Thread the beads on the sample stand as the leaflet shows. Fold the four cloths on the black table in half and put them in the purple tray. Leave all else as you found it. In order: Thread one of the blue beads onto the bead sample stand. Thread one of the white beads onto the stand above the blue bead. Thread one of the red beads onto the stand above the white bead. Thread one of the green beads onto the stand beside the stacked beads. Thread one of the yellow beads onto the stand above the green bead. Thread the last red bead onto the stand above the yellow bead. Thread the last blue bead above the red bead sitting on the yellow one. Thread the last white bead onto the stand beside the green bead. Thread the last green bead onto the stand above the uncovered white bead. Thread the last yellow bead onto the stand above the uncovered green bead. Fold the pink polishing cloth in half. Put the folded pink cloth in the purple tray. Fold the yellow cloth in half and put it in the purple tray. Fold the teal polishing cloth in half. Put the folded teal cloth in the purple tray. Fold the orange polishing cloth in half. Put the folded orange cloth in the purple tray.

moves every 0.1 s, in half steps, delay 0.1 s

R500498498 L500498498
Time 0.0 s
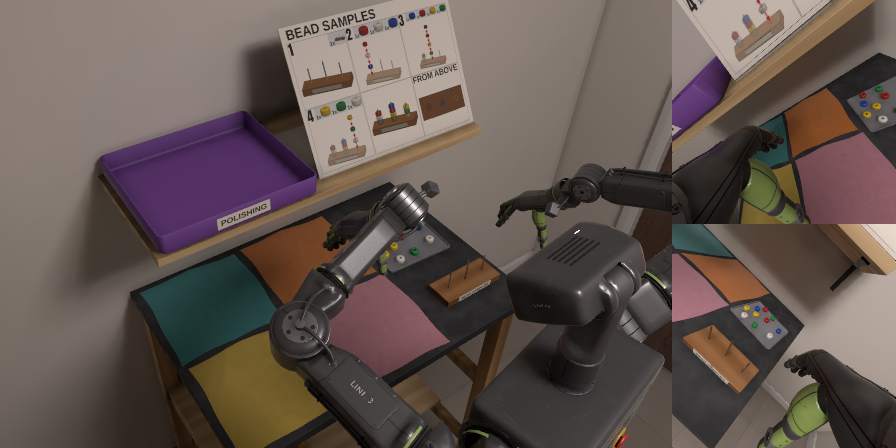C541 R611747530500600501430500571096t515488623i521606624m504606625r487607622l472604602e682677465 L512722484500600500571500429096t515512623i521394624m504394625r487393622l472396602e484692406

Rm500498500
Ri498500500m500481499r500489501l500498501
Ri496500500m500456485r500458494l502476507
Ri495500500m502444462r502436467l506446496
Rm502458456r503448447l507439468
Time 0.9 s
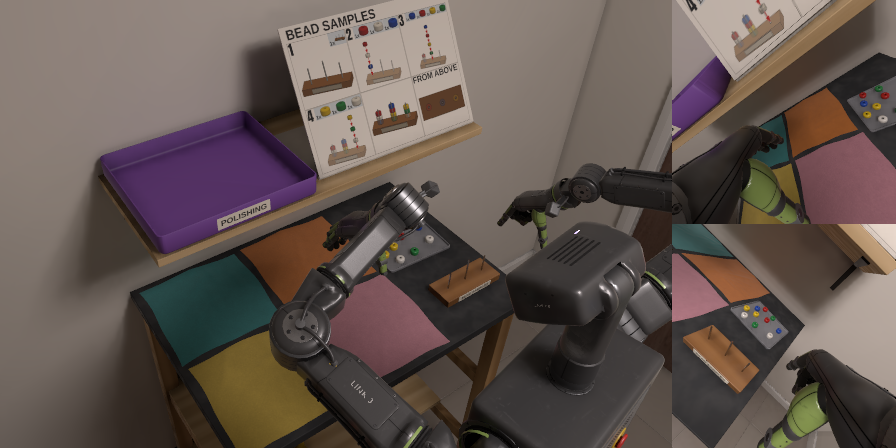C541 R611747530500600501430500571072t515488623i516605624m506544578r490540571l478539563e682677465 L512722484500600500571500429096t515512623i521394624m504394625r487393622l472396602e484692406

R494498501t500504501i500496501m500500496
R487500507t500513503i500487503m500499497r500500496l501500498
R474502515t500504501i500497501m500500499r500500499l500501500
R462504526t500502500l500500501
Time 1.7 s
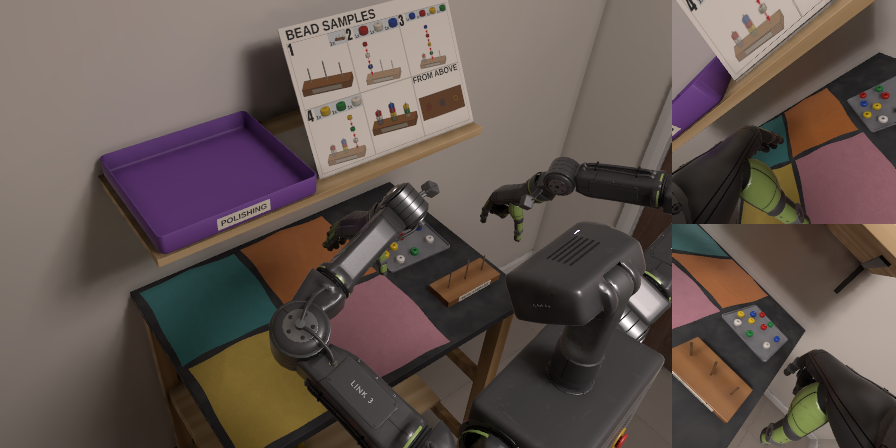C541 R597749541501600500430500571047t515504626i516588627m506544573r490540565l478539558e676688481 L512722484500600500571500429096t515512623i521394624m504394625r487393622l472396602e484692406

R453510532t500498498i500504498r500500501l500500501e472564553
R463508528t500501499i500499499e475540538
R468506525500500502500t500504500i500496500e471500526
R464506525t500506500i500495500
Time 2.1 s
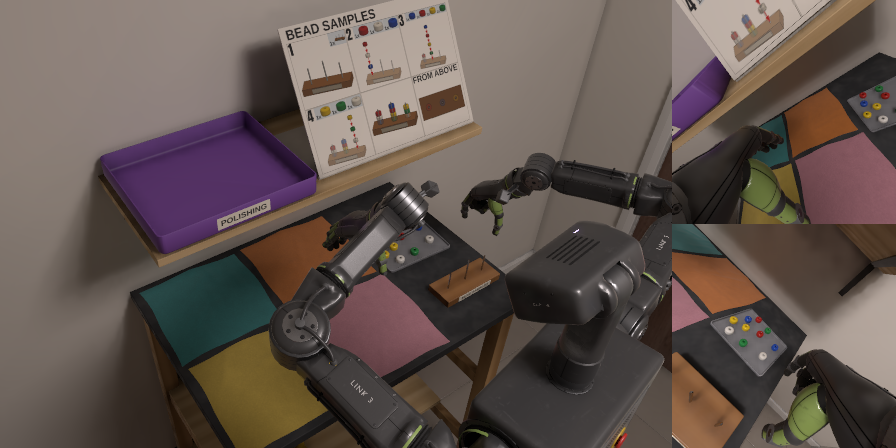C541 R589752547501600500430500571050t515502624i516591625m506544574r490540566l478539559e671696489 L512722484500600500571500429096t515512623i521394624m504394625r487393622l472396602e484691406

R455510531i500495500
R450514534t499505500i499496500
R448516535t499505500i499495500
R448516537t500504500i500495500
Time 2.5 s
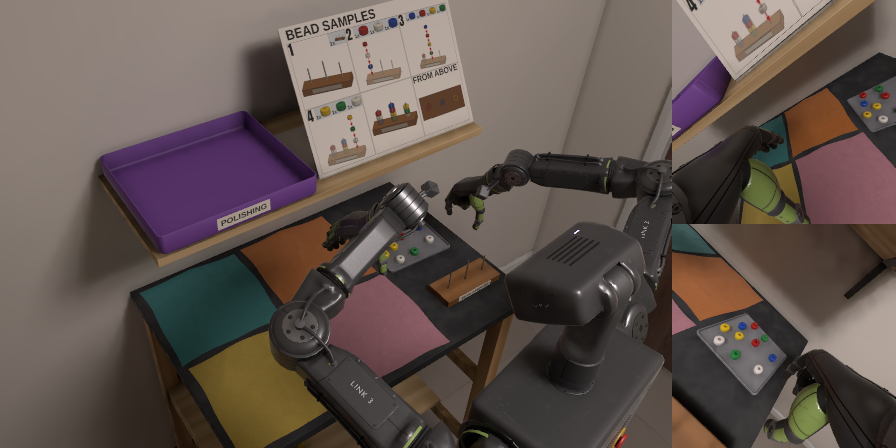C541 R579755554500600500430501571041t515508624i515585625m506544574r490540566l478539559e659687495 L512722484500600500571500429096t515512623i521394624m504394625r487393622l472396602e484692406

R450518536t500504500i500495500
R452520534t500504500i500495500
R452520534i500496500
R454520534t500503500i500495500
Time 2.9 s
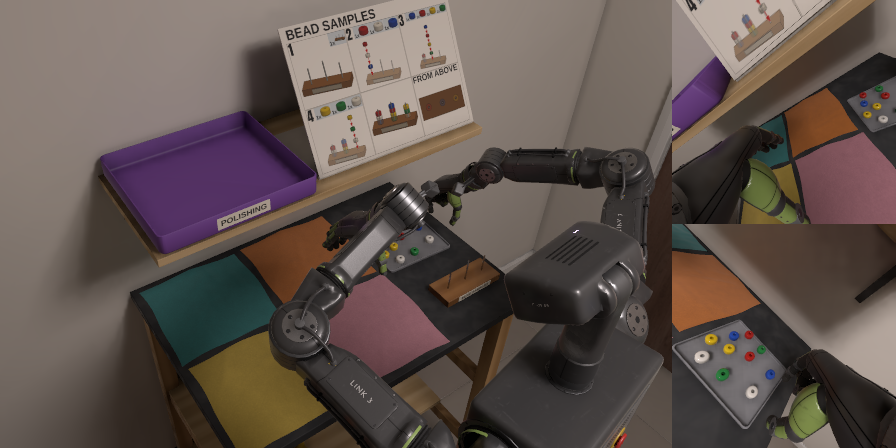C541 R567760563500600499429501571033t515513624i515579625m506544574r490540566l478539559e643685502 L512722484500600500571500429096t515512623i521394624m504394625r487393622l472396602e484691406

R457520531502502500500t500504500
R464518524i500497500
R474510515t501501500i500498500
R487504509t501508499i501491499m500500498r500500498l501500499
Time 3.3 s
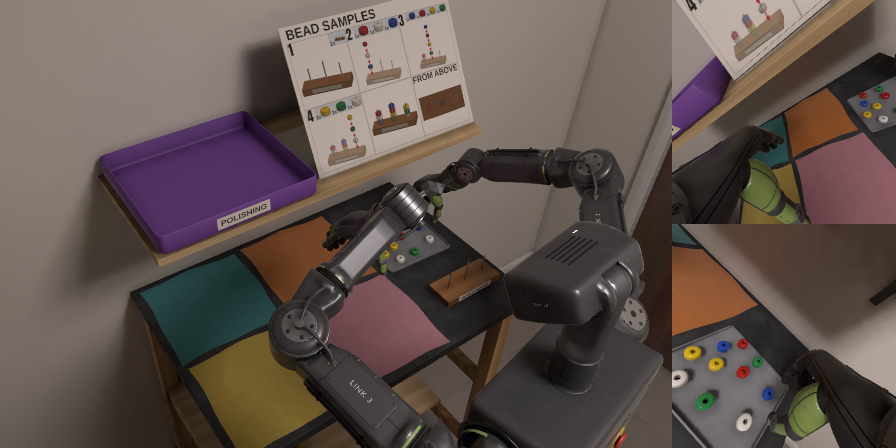C541 R558765570501600500430501571027t515517624i515575626m506544574r490540566l478539559e629689507 L512722484500600500571500429096t515512623i521394624m504394625r487393622l472396602e484691406

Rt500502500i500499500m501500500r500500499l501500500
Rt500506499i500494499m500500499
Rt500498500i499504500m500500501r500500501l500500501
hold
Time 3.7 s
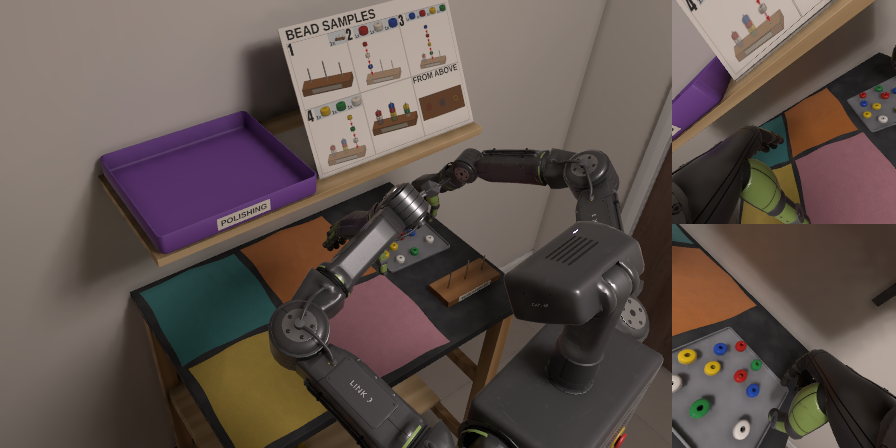C541 R557765571500600500430500571020t515522624i515570625m506544573r490540565l479539559e628690507 L512722484500600500571500429096t515512623i521394624m504394625r487393622l472396602e484691406

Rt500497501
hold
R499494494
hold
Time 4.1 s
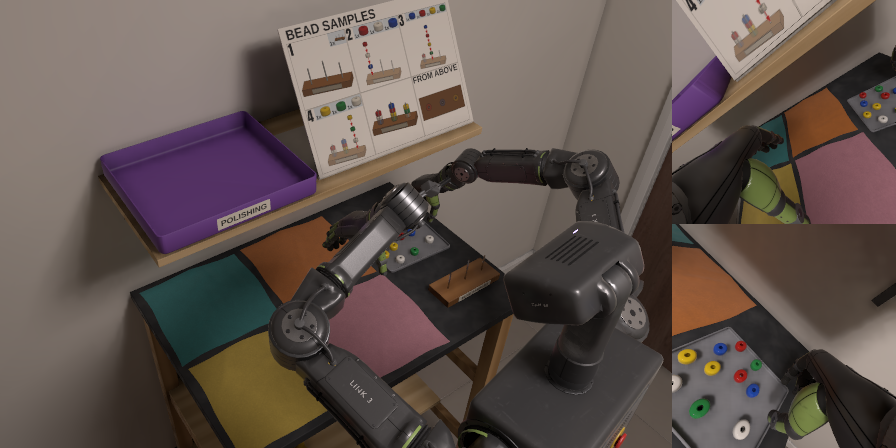C541 R557765571500600500430500571025t515519625i515574625m506544574r490540566l479539560e628690507 L512722484500600500571500429096t515512623i521394624m504394625r487393622l472396602e484691406

hold
hold
R496498493t500501500
R491500487t500503499
R484502481t500507499i500496500m500500499r500500499l500500499
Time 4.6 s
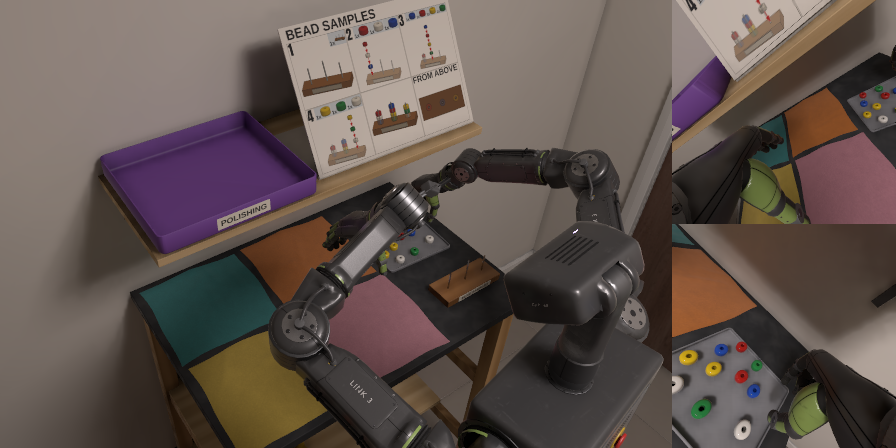C541 R557765570500600500430500571025t515519625i515574625m506544574r490540566l479539560e628689507 L512722484500600500571500429096t515512623i521394624m504394625r487393622l472396602e484691406

R481504477t500502500i500498500m500500501r500501500l501500500
R479508478t501505499i501494499m500500499r500500499l500500499
R484512481t500498500i500500501m500500501r500500501l500500501
R489516486i500501500
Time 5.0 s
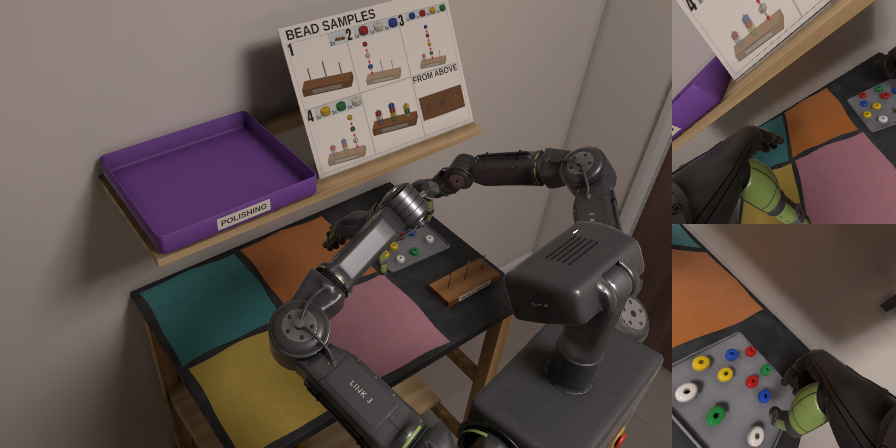C541 R553766566500600500430500571019t515524624i515571625m506543574r490540566l479539559e626687506 L512722484500600500571500429096t515512623i521394624m504394625r487393622l472396602e484691406

R494518491
R499522496
R502522498
R502516498r500500499
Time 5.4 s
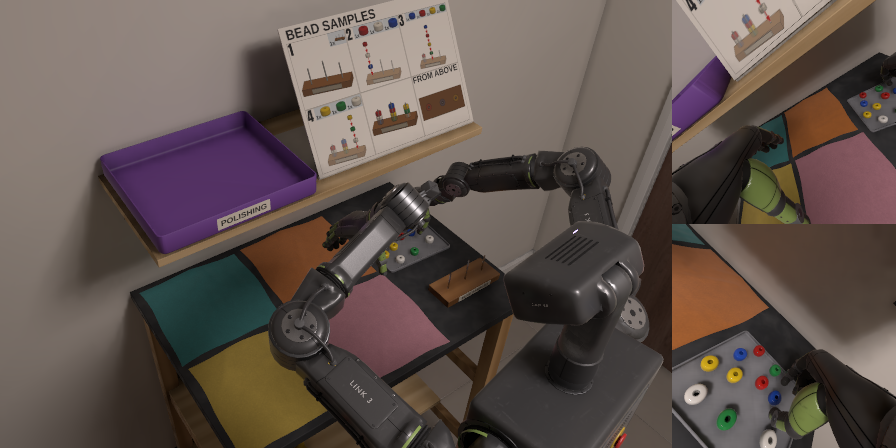C541 R551771564500600500430500571021t515522624i515572625m506544575r490540567l478539560e623688507 L512722484500600500571500429096t515512623i521394624m504394625r487393622l472396602e484691406

R499510496
R499504496
hold
hold
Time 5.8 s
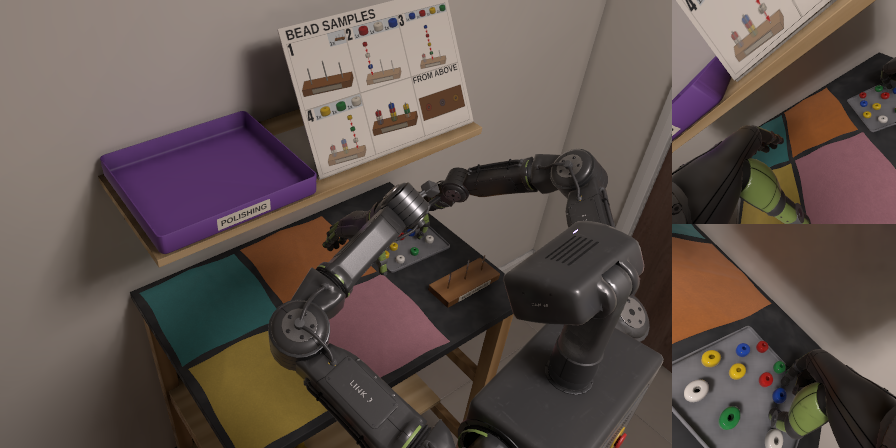C541 R552775564500600500430500571021t515522624i515572625m506544575r490540566l478539560e622690507 L512722484500600500571500429096t515512623i521394624m504394625r487393622l472396602e484691406

R500494498t500502500i500497500
R500492498t501508499i501492499m500500499r500500499l500500499
R501490496t500502500i500497500r500500501
R501490496t501511498i501490498m500500499r500500499
Rt499499501i499501501m500500501r500500501
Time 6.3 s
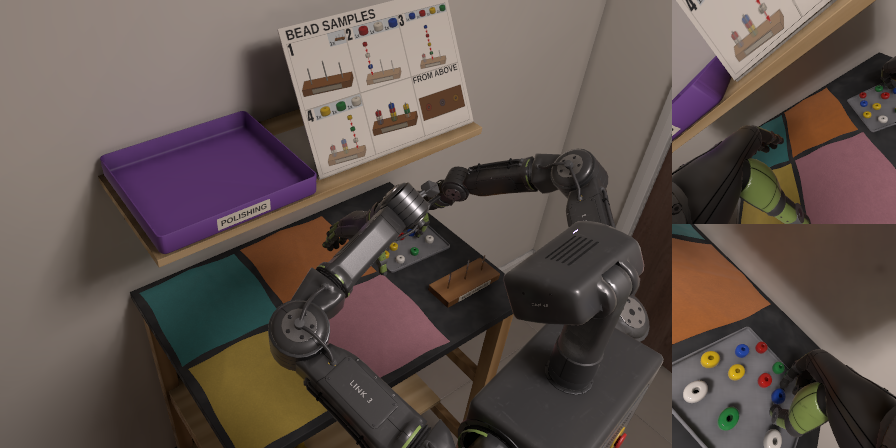C541 R551774565500600500430500571013t516527623i516567625m506543574r490540566l478539559e623689507 L512722484500600500571500429096t515512623i521394624m504394625r487393622l472396602e484691406

Rt500509498i500491498m500500499r500500498l501500499
Rt499494501i499506501m500500501r500500501l501500500
hold
Rt500493501r500500501l500500501
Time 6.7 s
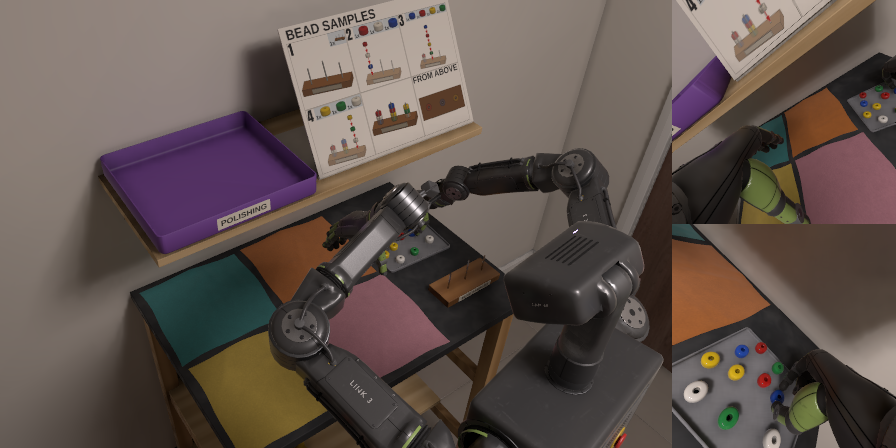C541 R552773564500600500430500571008t515530623i515564624m506543573r490540565l479539559e623689507 L512722484500600500571500429096t515512623i521394624m504394625r487393622l472396602e484691406

Rt500497501
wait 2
Ri500499500
hold
R500498498
R500502498
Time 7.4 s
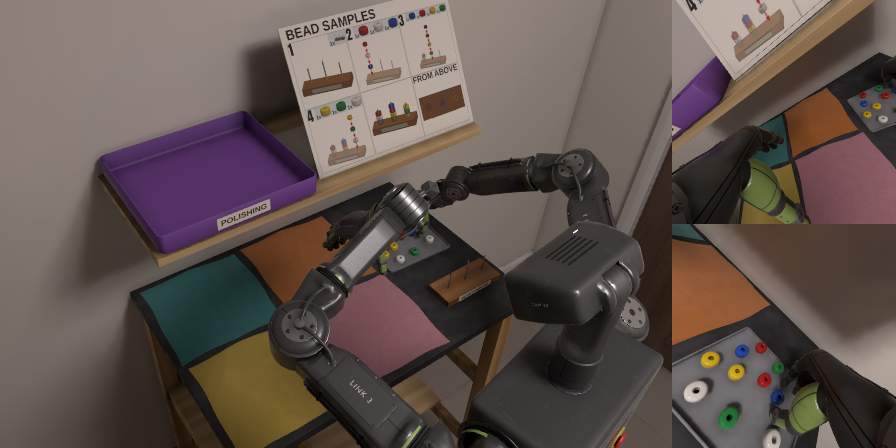C541 R552773564500600500430500571017t515524625i515569625m506543575r490540566l479539560e623689507 L512722484500600500571500429096t515512623i521394624m504394625r487393622l472396602e484691406

hold
R501500496
Rt500506500i500496500
R500498498
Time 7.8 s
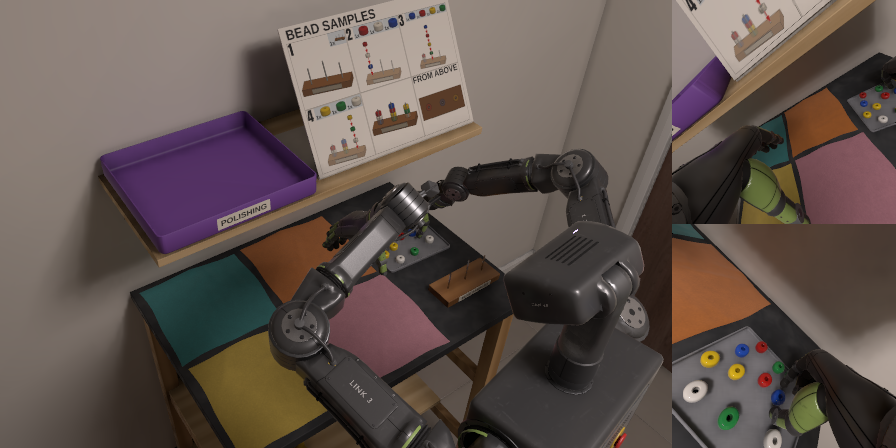C541 R552774564500600500430500571017t515524625i515569625m506543575r490540566l479539560e623689507 L512722484500600500571500429096t515512623i521394624m504394625r487393622l472396602e484691406

R500498498t500506500i500496500
Rt500505500i500496500
Rt500505500i500496500
Rt500501500i500499500
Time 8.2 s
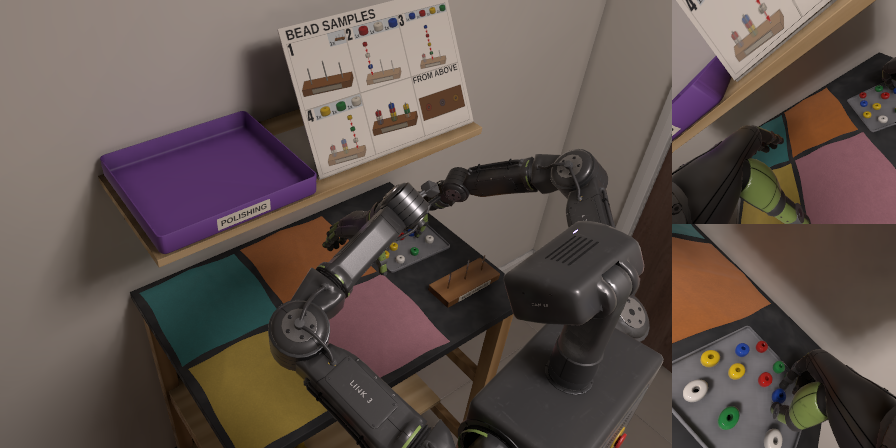C541 R552774565500600500430500571008t515530625i515565626m506543575r490540566l479539560e622690507 L512722484500600500571500429096t515512623i521394624m504394625r487393622l472396602e484691406

Rt501505498i501495498m500500499r500500499l500500499
Rt501509497i501491497m500500497r500500497l500500497
Rt501512496i501489497l501500497
Rm500500497r500500497
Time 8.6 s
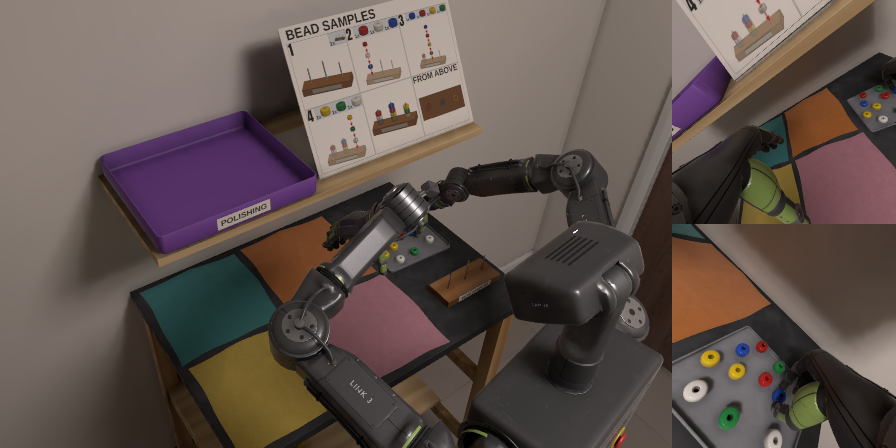C541 R552774565500600500430500571007t515532624i515563625m506544573r490540564l479539558e622690507 L512722484500600500571500429096t515512623i521394624m504394625r487393622l472396602e484691406

Rm500500497r500500497l501501498
Rm500500497r500500497l500500498
Ri502489497m500500497r500500497l500500498
Rm500500497r500500497l500500498
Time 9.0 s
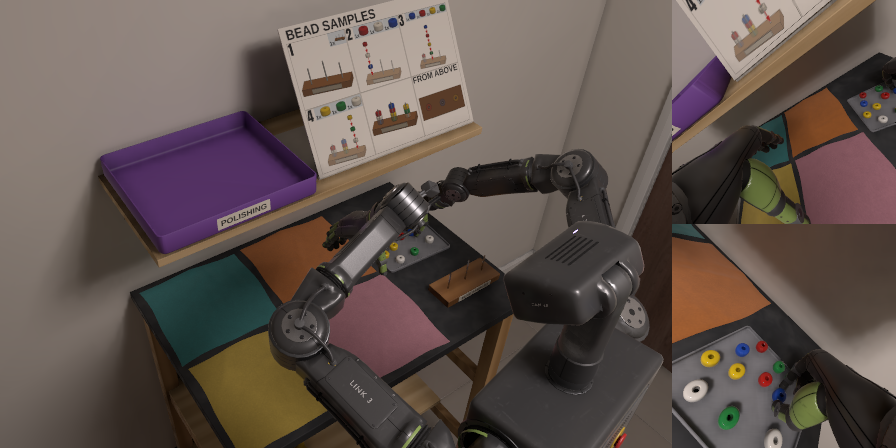C541 R552774565500600500430500571006t515532624i515564625m507544569r490540561l479540555e622690507 L512722484500600500571500429096t515512623i521394624m504394625r487393622l472396602e484691406

hold
Rm500500497r500501497l500501498
hold
Rm500500497l500501498
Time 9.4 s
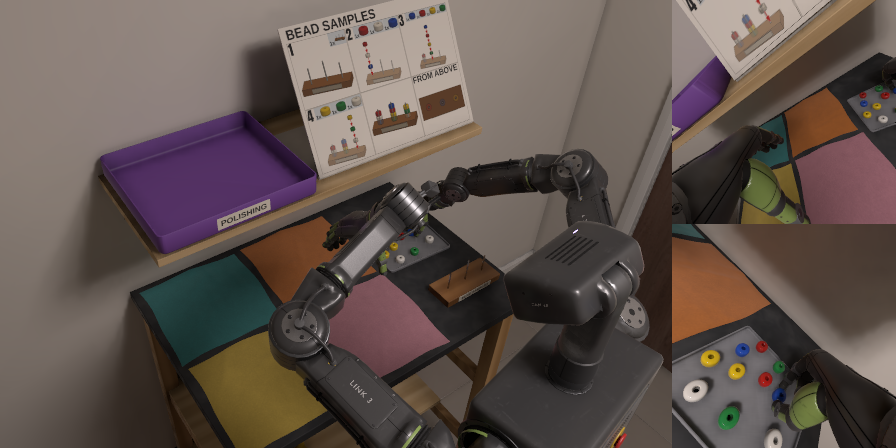C541 R552774565500600500430500571006t515532624i516564625m507544567r491540558l479540553e622690507 L512722484500600500571500429096t515512623i521394624m504394625r487393622l472396602e484691406

R501486496m500501498r499501499
R501476496
R501466494
R504458489m500501499r500502499l500501499
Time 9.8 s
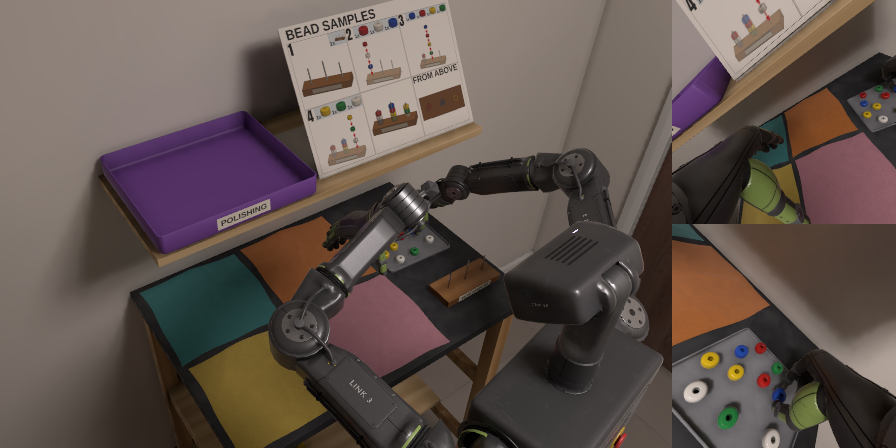C541 R552772564500600500430500571007t515532624i516564625m507545564r490541557l478541551e623689507 L512722484500600500571500429096t515512623i521394624m504394625r487393622l472396602e484691406

R509458474
R512462457
R517466442
R519468431e527450472
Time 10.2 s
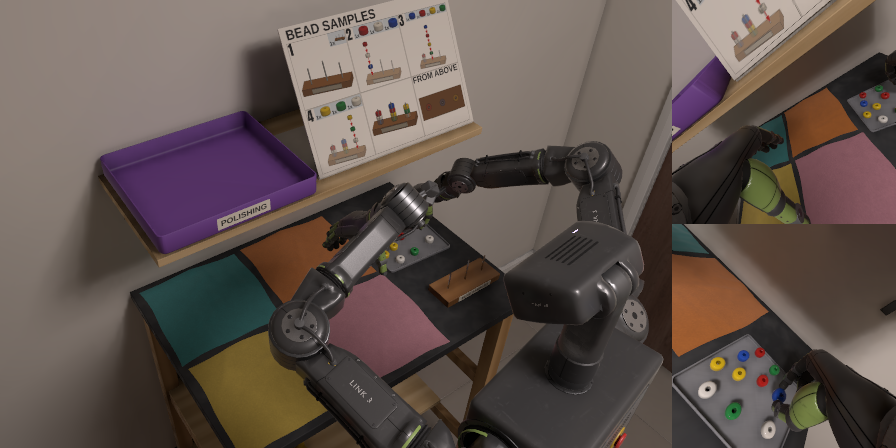C541 R553764560500600500430500571007t515532624i516564625m507546563r490543556l478542550e628682504 L512722484500600500571500429096t515512623i521394624m504394625r487393622l472396602e484691406

R518474429e523454473
R517478433e524462475
R518480437e524468475
R516482438e524472477
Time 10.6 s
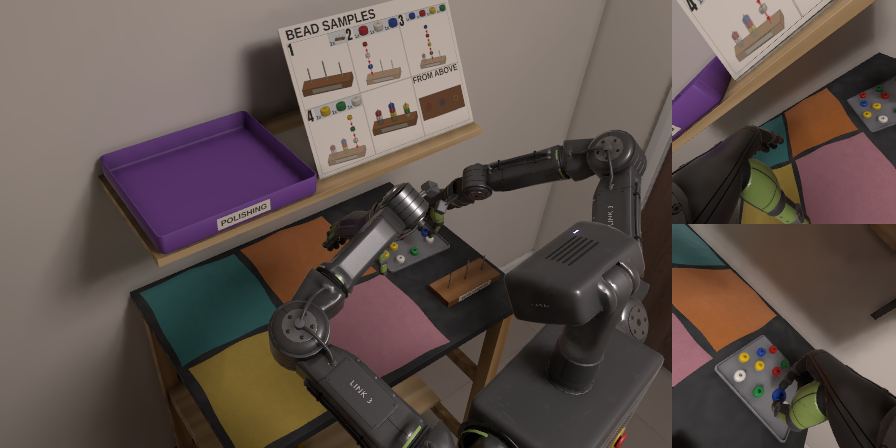C541 R558758545500600501430499571007t515532624i516564625m507546563r490543556l478542550e634672498 L512722484500600500571500429096t515512623i521394624m504394625r487393622l472396602e484691406

R516484438e526478478
R516484438e526482478
R517486440e527486480
R515490444
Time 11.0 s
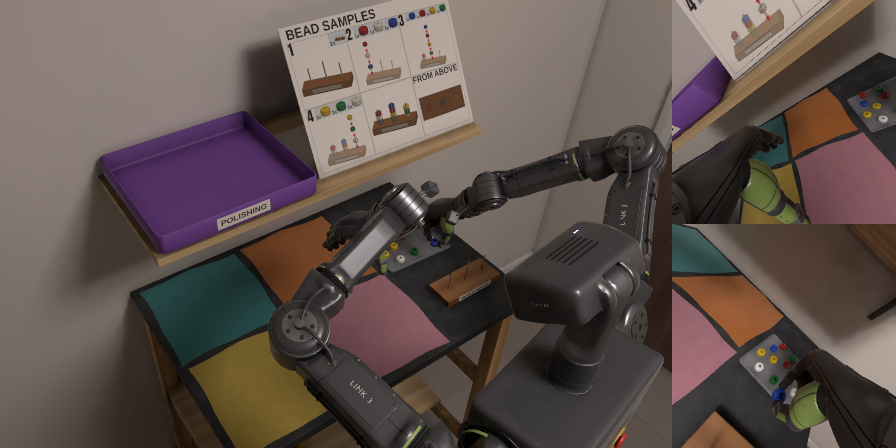C541 R561755532500600501430499571007t515532624i516564625m507546563r490543556l478542550e640666493 L512722484500600500571500429096t515512623i521394624m504394625r487393622l472396602e484692406

R509494455
R506496470
R505496483
Rt502510497
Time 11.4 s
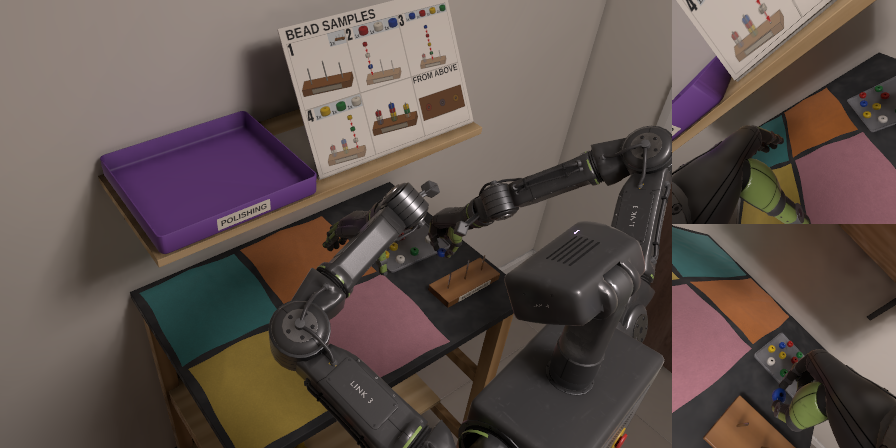C541 R564754523500600501430500571007t515532624i516564625m507546563r490543556l478542550e644665490 L512722484500600500571500429096t515512623i521394624m504394625r487393622l472396602e484691406

hold
hold
R500498498
hold
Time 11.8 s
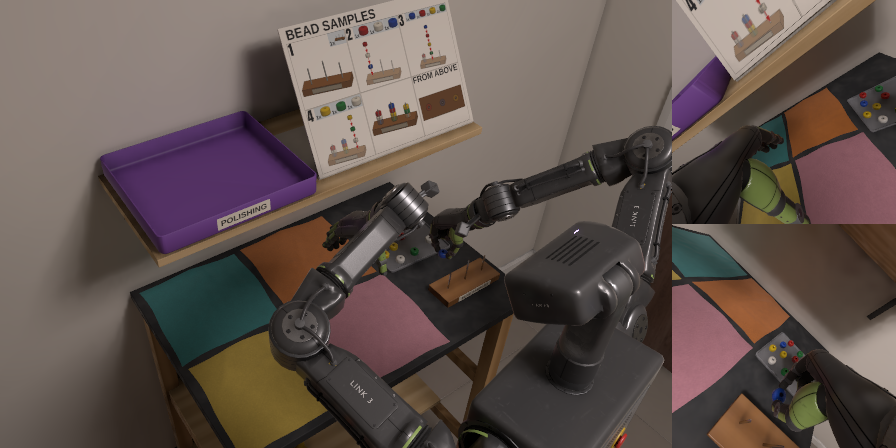C541 R564754522500600500430500571007t515532624i516564625m507546563r490543556l478542550e644665490 L512722484500600500571500429096t515512623i521394624m504394625r487393622l472396602e484691406

hold
R500498492
R504498487
R506498480
R507498474
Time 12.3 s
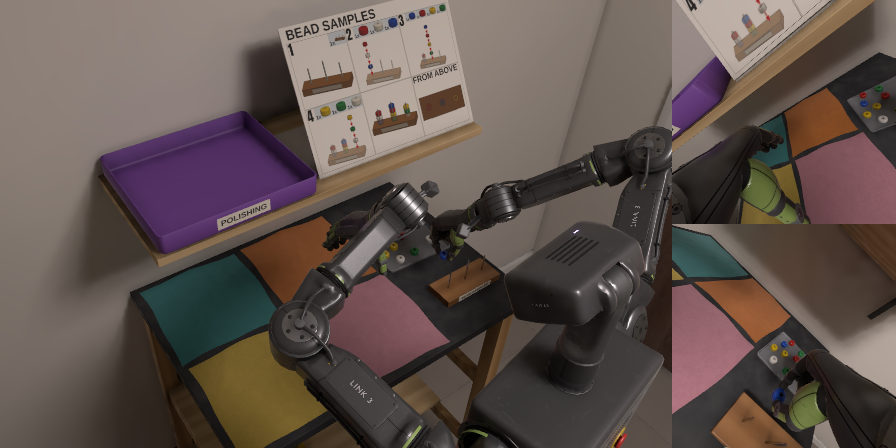C541 R565754521500600500430500571007t515532624i516564625m507546563r490543556l478542550e645665490 L512722484500600500571500429096t515512623i521394624m504394625r487393622l472396602e484691406

R508500470
R508502470
R509504474
R507506476
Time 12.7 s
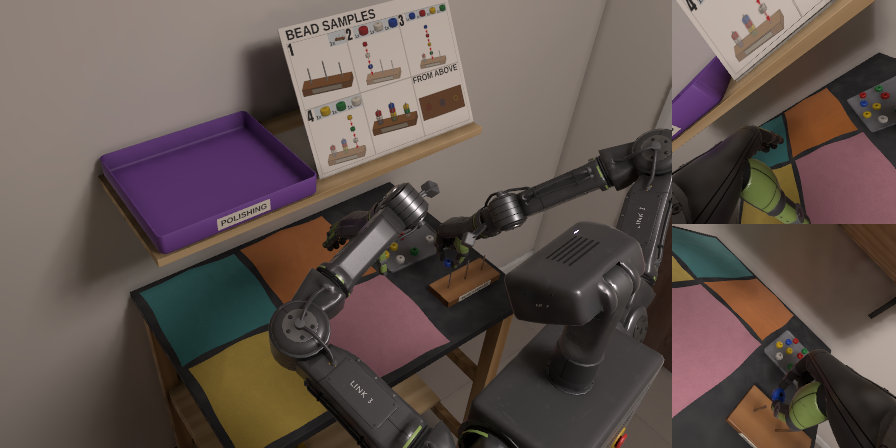C541 R566755515500600500430500571007t515532624i516564625m507546563r490543556l478542550e648666489 L512722484500600500571500429096t515512623i521394624m504394625r487393622l472396602e484691406

R507506482
R506506489
R502504491
hold
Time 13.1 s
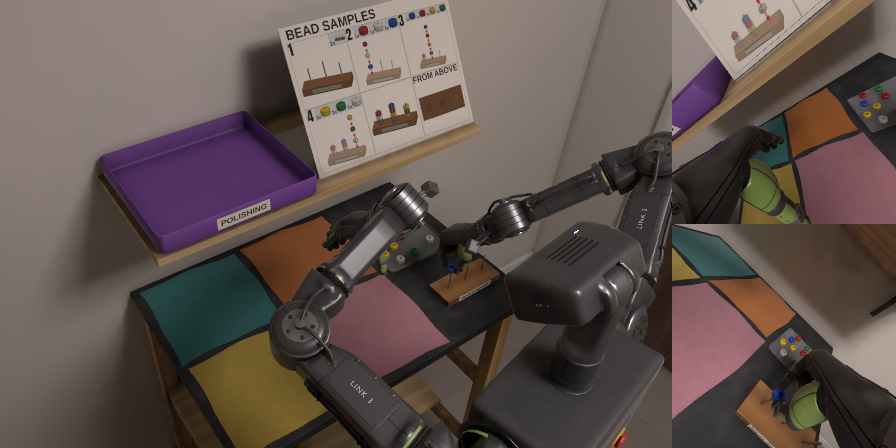C541 R568756512500600500430500571007t515532624i516564625m507546563r490543556l478542550e650668489 L512722484500600500571500429096t515512623i521394624m504394625r487393622l472396602e484691406

hold
R500496498
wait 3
R500502498
R500506498
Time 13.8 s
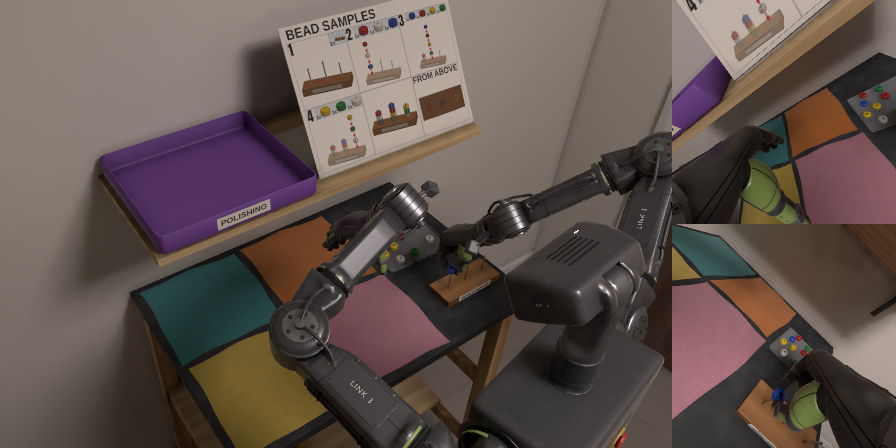C541 R568757512500600500430500571007t515532624i516564625m507546563r490543556l478542550e650668489 L512722484500600500571500429096t515512623i521394624m504394625r487393622l472396602e484691406

R502506498
R502506498
R500506498
R500506498
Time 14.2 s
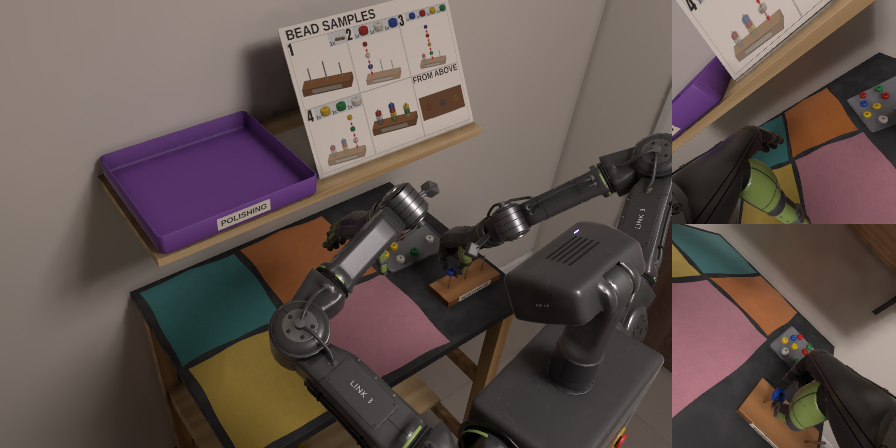C541 R568759512500600500430500571007t515532624i516564625m507546563r490543556l478542550e650669491 L512722484500600500571500429096t515512623i521394624m504394625r487393622l472396602e484691406

R500508498
R500508498
R502510498
R502512498
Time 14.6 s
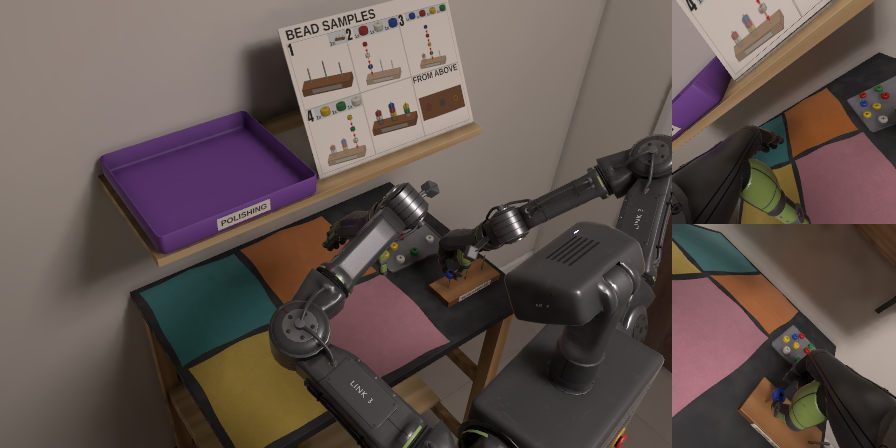C541 R568761512500600500430500571007t515532624i516563625m507546563r490543556l478542550e649671492 L512722484500600500571500429096t515512623i521394624m504394625r487393622l472396602e484691406

R499512496
R499510496
R500510498
R500508498
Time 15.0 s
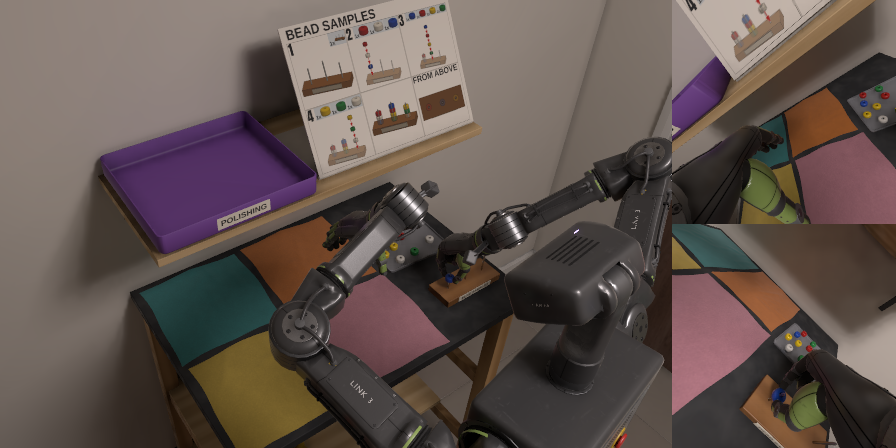C541 R568764512500600500430500571007t515532624i516563625m507546563r490543556l478542550e649673494 L512722484500600500571500429096t515512623i521394624m504394625r487393622l472396602e484691406

R500506498
R500504498
hold
hold
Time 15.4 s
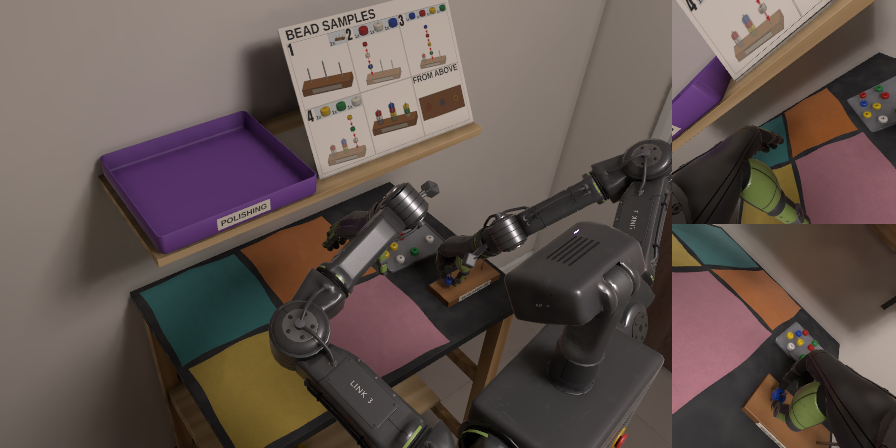C541 R568766512500600500430500571007t515532624i516563625m507546563r490543556l478542550e649675495 L512722484500600500571500429096t515512623i521394624m504394625r487393622l472396602e484691406

hold
Rt501505499i501494498
Rt500501500i500499500
Rt500498500i500502500
R501498496t500496500i500504500
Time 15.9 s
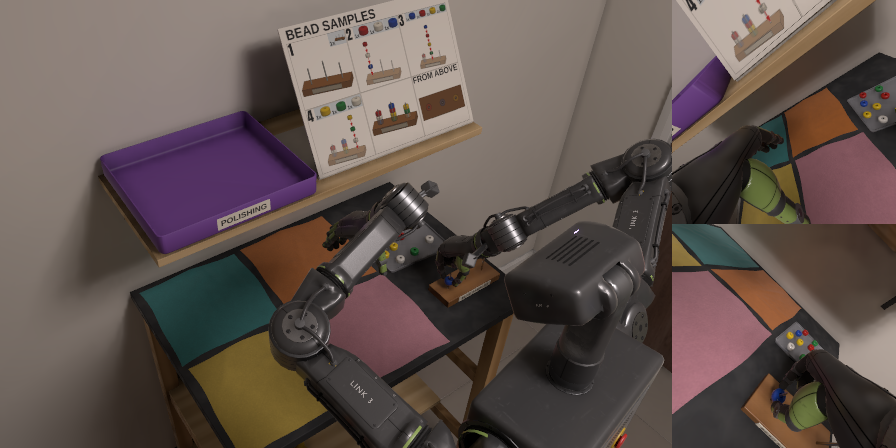C541 R568766512500600500430500571009t515531624i516564625m507546563r490543556l478542550e649675495 L512722484500600500571500429096t515512623i521394624m504394625r487393622l472396602e484691406

Rt500493500i500507500m500500502r500499502l500499501
Rt500493500m500499506r500497503l501498505
R500498498r500498506l500498504
Rt500498500m500500506r500499504l501498506
